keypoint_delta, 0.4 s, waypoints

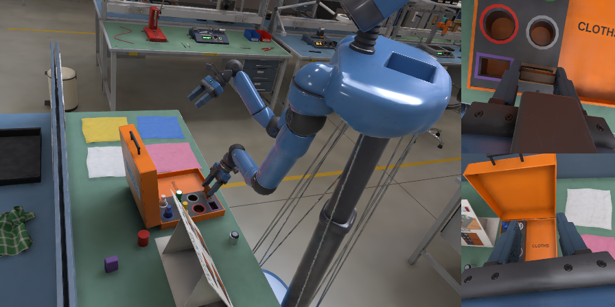R -21 727 1420, -65 61 -44, -56 -1 83, 53. L 100 1098 1295, -44 87 -22, -45 0 89, 51. Base. Camera 1978, 11 56 82, 98 -18 0

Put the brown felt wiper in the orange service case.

R500500499499501501500501501 L500516500502500495497500506 B500500500
